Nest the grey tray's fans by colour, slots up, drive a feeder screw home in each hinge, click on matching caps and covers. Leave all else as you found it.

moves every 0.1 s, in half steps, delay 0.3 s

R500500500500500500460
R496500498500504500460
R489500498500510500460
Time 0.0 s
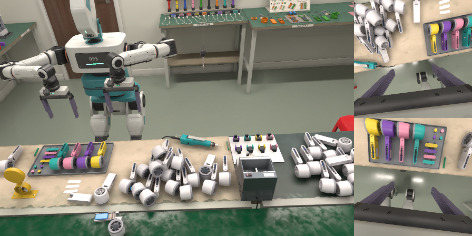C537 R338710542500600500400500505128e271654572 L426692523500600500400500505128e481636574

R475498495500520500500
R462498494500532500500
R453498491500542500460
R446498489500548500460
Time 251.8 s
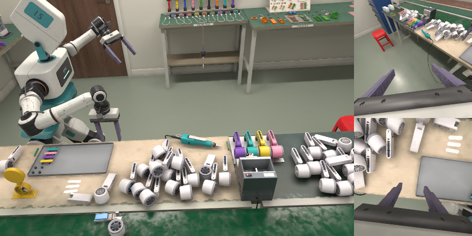C537 R398720504500600500400500502075e330669477 L408675634560570462446500416128e345659724

B437500499
B440500499
B442500500
B445500500
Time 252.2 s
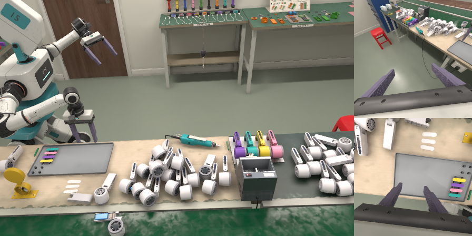C537 R373720503500600500400500503075e308669477 L383675634560570462446500416128e324659724

B448500499
B452500499
B455500499
B458500499
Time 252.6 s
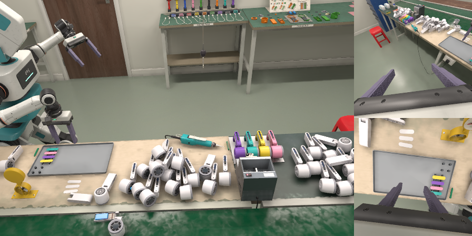C537 R345720503500600500400500503075e277669477 L355675633560570461446500416128e293659724

B462500500
B466500500
B470500500
B473500499
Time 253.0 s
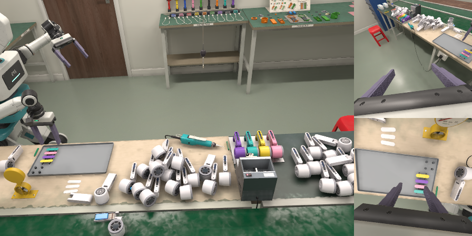C537 R326720503500600500400500503075e258669477 L337675633560570461446500416128e275659724

B477500499
B482500500
B486500500
B490500500
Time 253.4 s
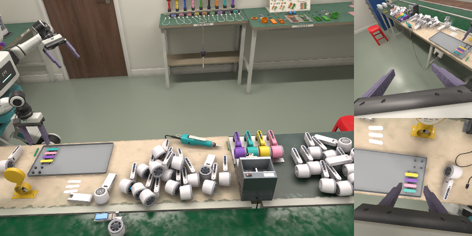C537 R315720502500600500400500503075e248669477 L326675633560570461446500416128e265659724

B494500500
hold
hold
hold
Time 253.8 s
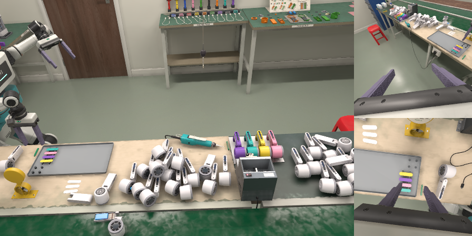C537 R309720502500600500400500503075e241669477 L320675633560570461446500416128e259659723

hold
R507514500
R519530499500498500500
R532552500500496500500
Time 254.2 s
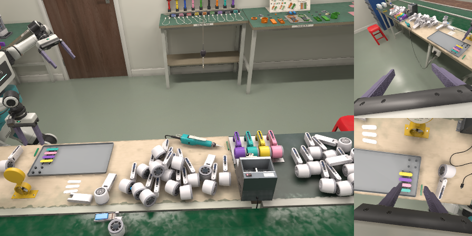C537 R309720502500600500400500503075e241669477 L320675633560570461446500416128e258659723

R542564501500494500500
R536558499
R524538500
R512518499
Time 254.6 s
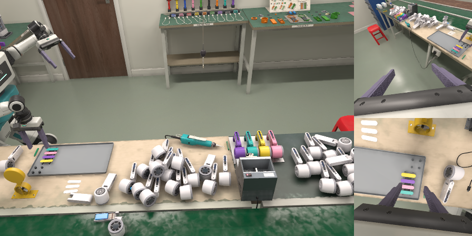C537 R316730502499600500400499501075e245672479 L320675633560570461446500416128e258659723

hold
hold
hold
hold
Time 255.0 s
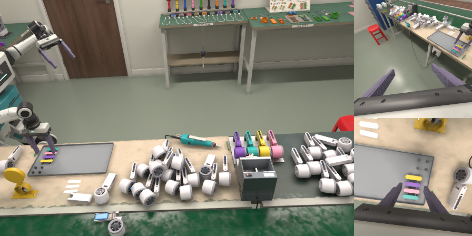C537 R319736502499600500400499500075e248673480 L320675633560570461446500416128e258659723

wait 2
R500508500500498500500
R501518502
R501528502
R501534502
R502530499499500498500
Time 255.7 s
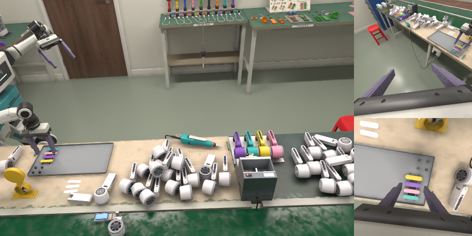C537 R319737502500600500400500499075e248673480 L320675633560570461446500416128e258659723

R500520500
R500508500
R500502500
hold
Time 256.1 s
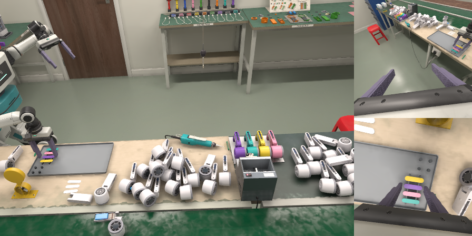C537 R319743502500600500400500499075e248676480 L320675633559570461446500416128e258659723

R500500500500500500496
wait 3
R500500500500500500496
hold
R500500500500500500496
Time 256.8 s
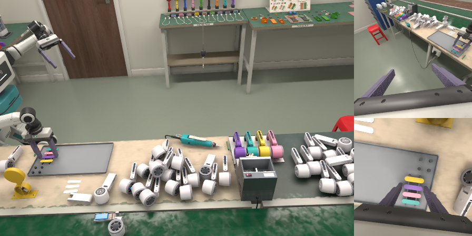C537 R319744502500600500400500499071e248676480 L320675633560570461446500416128e258659723

hold
R500500500500500500496
hold
R500500500500500500496
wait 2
R500486500
R500468500
R500442500
